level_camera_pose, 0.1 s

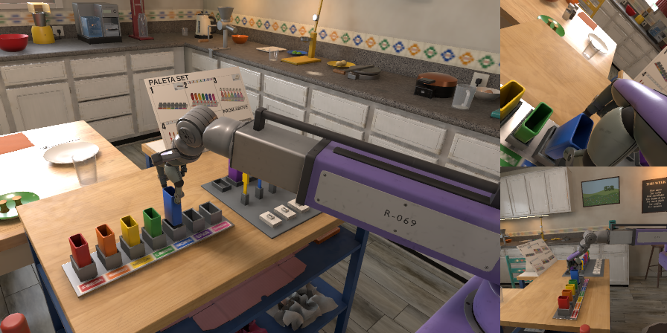R -171 461 743, 1 100 1, -64 0 77, 22, tips 15 15 122, 15 73 123, 7 32 70, -8 29 65, -17 31 57. Base. Camera 589, 2 46 89, 100 -4 0
R457615436501600501436500577022t500500500i500500500m500500500r500500500l500500500 B500500500

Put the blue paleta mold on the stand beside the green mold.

R457618436501600500436500577007t501514498i502486498r500500499l501500501
